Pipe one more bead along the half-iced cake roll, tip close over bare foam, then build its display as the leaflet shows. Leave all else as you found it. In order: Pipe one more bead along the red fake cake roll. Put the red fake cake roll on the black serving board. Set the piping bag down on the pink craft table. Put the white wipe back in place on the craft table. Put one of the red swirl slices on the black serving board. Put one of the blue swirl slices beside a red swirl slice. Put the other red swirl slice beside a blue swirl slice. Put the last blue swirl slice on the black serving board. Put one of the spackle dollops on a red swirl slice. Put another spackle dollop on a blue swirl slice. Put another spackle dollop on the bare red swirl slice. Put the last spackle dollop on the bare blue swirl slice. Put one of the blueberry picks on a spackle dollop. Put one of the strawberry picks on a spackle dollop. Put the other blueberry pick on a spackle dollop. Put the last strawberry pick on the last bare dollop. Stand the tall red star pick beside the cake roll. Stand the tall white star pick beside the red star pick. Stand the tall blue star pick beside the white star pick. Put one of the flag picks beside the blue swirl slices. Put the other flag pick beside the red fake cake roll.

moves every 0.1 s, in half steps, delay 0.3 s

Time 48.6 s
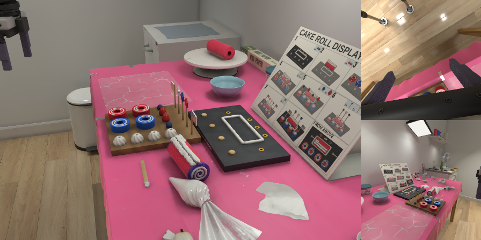C528 R387580488500600500508500600110e308549522

hold
B503498502
B511494509
B522487518
B533481527
B542476534
B550472540
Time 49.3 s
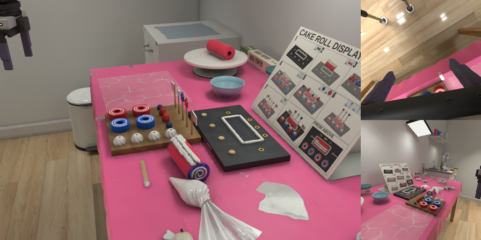C528 R389579489500600500506500600110e309549522

B556469545
B560467548
B561467548
B559467547
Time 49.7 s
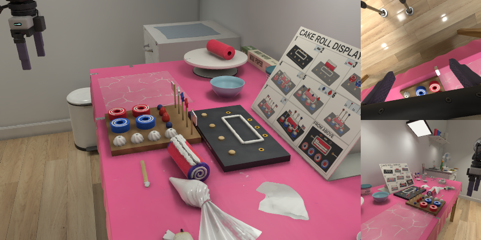C528 R400579489500600500496500600110e316549515

B556469545
B550473540
B542477534
B532482526
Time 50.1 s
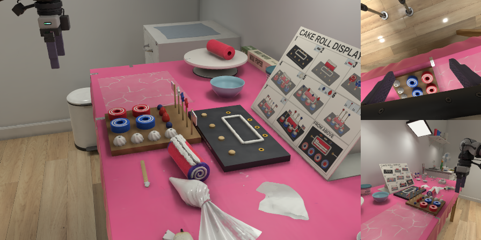C528 R417580491500600500483500599110e330549505

B521487518
B510494508
hold
hold
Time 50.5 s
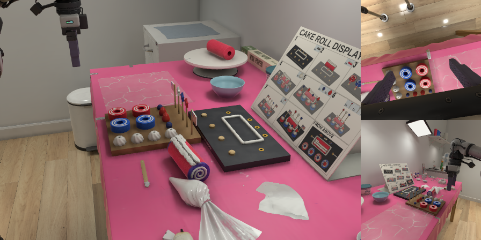C528 R426580494500600500475500597110e340549500

hold
hold
hold
hold
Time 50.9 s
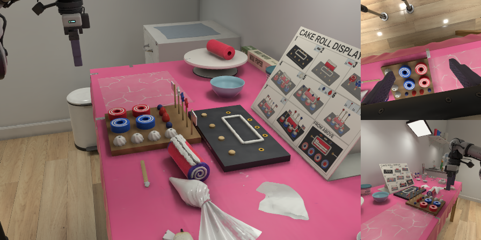C528 R428579494500600500473500596110e342549499

hold
R505500496497500499500
R510502488495500498500
R522504477490500495500e506498506
R531504468485502493500e512496509
R541504455480502490500e519496512
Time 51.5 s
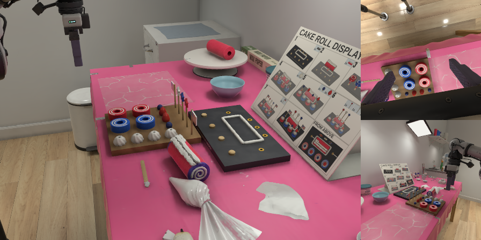C528 R428580494500600499473501596110e342549499

R550502444473500489500e524496515
R556500431466498489500e525494516
R561492421462496488500e530496519
R565486408455494489500e537498521
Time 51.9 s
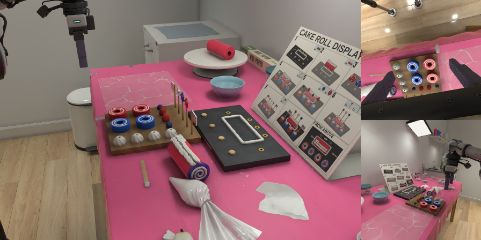C528 R434580488505599489474511596110e345549501

R570478400449490489500e544498520
R574466392444486493500e546494522
R576454387437484497500e549492523
R579442389432480501500e555496523
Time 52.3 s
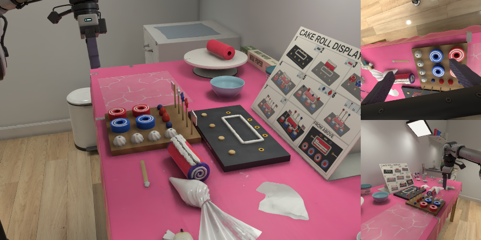C528 R446579472513593465474537589110e351547505

R583432393428474507500e561496521
R587422400426468514500e564498519
R594416413423464524500e567490516
R603418426422462532500e572492516
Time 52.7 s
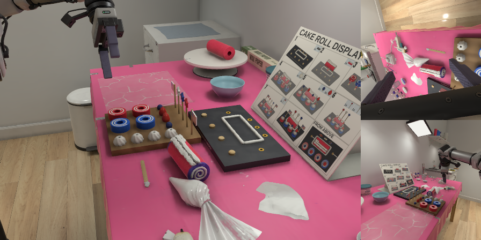C528 R461571450521570432467570563110e362545510

R614426444421458541500e573492514
R624438459422454549500e578494510
R632458476426450559500e577498508
R637484491430448566500e582492502
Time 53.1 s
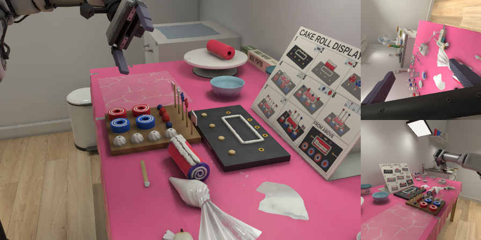C528 R480555432532533411445583511110e376543513

R639518503436444574500e581494500
R634556511440442581500e582494496
R622588515446442586500
R604618518452440592500
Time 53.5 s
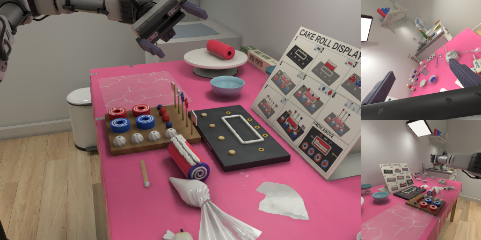C528 R506546426554505416425547454110e392541515

R581636518459438593500e584486480
R559638517466436593500e585484476
R542630515471434589500e588480468
R531606514474428582500e593470458
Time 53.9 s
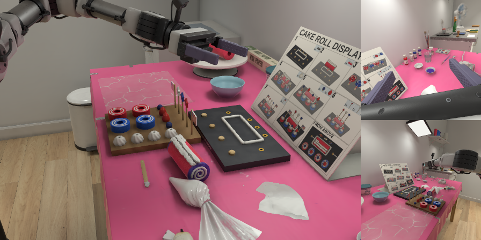C528 R530562429578517440443480420110e409539513

R517586511478424574500e589466453
R503566508481422566500e587464445
R486556503486420560500e583464440
R471550498491418557500e581468435
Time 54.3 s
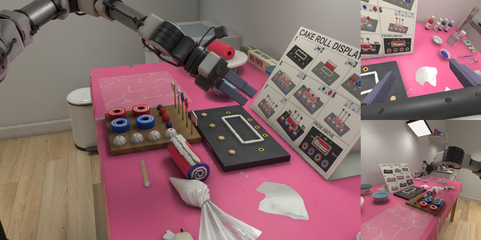C528 R540587432577556469507444418110e427535507

R460544489494416553500e579472429
R448540480497418550500e573478427
R442532474502422546500e567480427
R436520470506426540500e561484427
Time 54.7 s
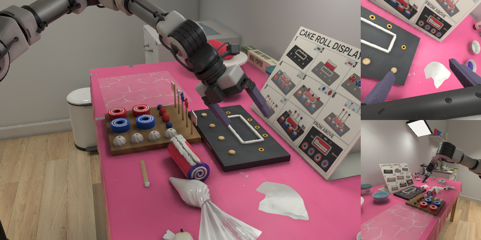C528 R538600433555584498570453447110e444529496

R435510468511432536500e555488429
R437500467516438532500e547486430
R441490466518444527500e541488432
R445482467522450524500e533490439
